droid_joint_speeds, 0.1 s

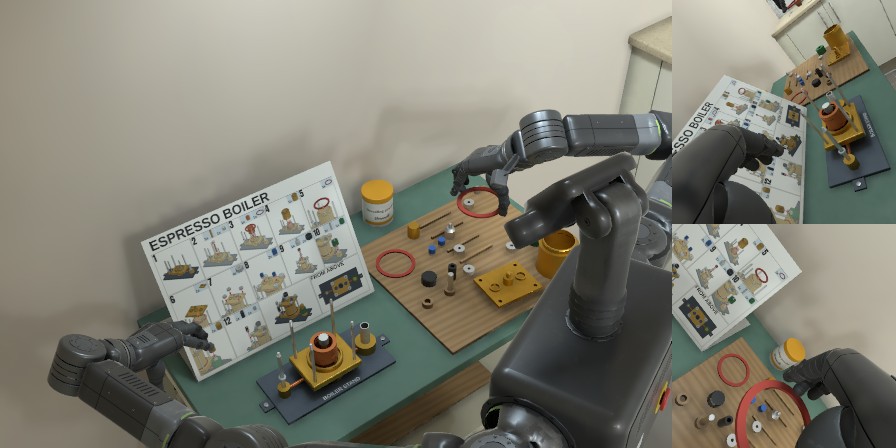R joints 95 95 -72 142 73 -84 52, 326 -359 293, 1 -10 -100, 99 -11 2, 84, tips 14 1 124, 21 104 125, 4 96 126, -12 100 121, -18 34 63. L joints 78 22 -45 30 103 -98 -88, 595 193 209, -4 -28 -96, 10 96 -28, 96, tips 15 12 123, 21 -106 124, 4 -106 125, -13 -107 122, -28 -104 102. Torso joints 291. Base. Camera -147 727 1281, 45 -60 -66, -83 -56 -6

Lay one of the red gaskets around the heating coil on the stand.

[-0.08, -1.14, 0.00, -0.06, -0.39, -0.70, 1.06, 0.28, 0.000, 0.000, 0.000, 0.000, 0.000, 0.000, 0.000, 0.000, 0.000, 0.000, 0.000, 0.000, 0.000, 0.000, 0.000, 0.00, 0.00, 0.00, 0.01, 0.00, 0.00, 0.00, 0.00, 0.000, 0.000, 0.000, 0.000, 0.000, 0.000, 0.000, 0.000, 0.000, 0.000, 0.000, 0.000, 0.000, 0.000, 0.000, 0.000, 0.000, 0.000, 0.00]
